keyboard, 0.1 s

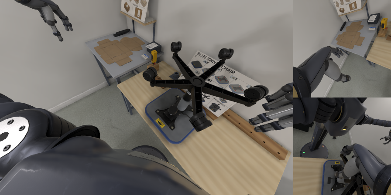R 314 238 83, -2 100 2, -98 -2 -19, 68, tips 15 5 124, 24 88 125, 6 88 126, -10 40 66, -22 39 59. L -358 200 472, 1 100 0, 7 0 -100, 78, tips 15 0 124, 24 -93 126, 6 -93 125, -10 -40 66, -21 -39 59. Base. Head 21 57. Camera 731, 0 84 55, 100 0 0

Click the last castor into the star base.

R> d23 s4 e3 x1
